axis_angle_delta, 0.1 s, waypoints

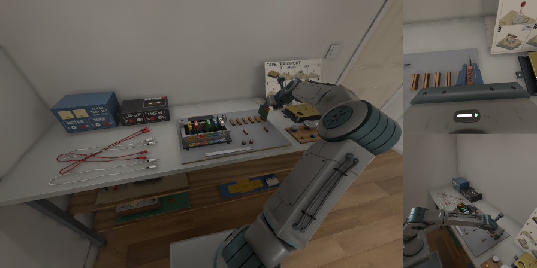R 654 -363 95, 69 2 -72, 3 -100 0, 12. Base. Camera 7 134 504, 75 -14 -65, -19 -98 0

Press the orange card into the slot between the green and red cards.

position: 0.0 0.5 7.2; rotation: 0.19 0.94 -0.29 1.0; gripper: 0.0
base: 0.0 0.0 0.0
